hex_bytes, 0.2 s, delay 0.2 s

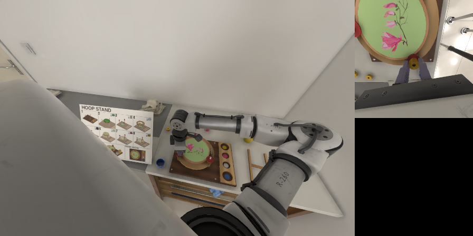R 12 544 335, 0 100 0, 2 0 -100, 24. Base. Camera 648, 0 68 73, 100 0 0

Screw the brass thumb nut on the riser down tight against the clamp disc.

8068008007F47FC804ADD800800800
